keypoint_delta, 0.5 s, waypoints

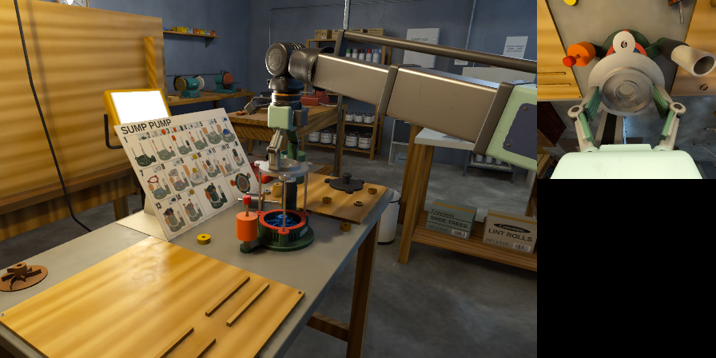R 40 226 780, 0 100 0, 50 0 86, 79. Base. Camera 406, 1 32 95, 100 -2 0

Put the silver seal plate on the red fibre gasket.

R500570499508501514494500488 B501500500
